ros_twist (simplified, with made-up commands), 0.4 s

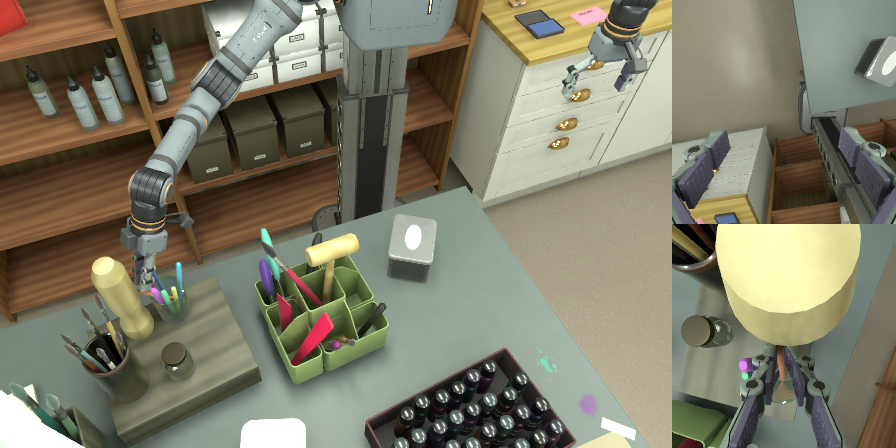R 536 -641 241, 25 -31 -92, -86 -50 -7, 15. L 401 339 481, 0 0 -100, 0 -100 0, 106. Camera 1224 -353 1240, -60 11 -79, 18 98 0

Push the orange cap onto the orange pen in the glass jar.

right_twist: {linear: {x: 0.001, y: 0.002, z: -0.001}, angular: {x: 0.00, y: 0.00, z: 0.00}}
right_gripper: {position: 0.012}
left_twist: {linear: {x: 0.000, y: 0.001, z: 0.000}, angular: {x: 0.00, y: 0.00, z: 0.00}}
left_gripper: {position: 0.106}
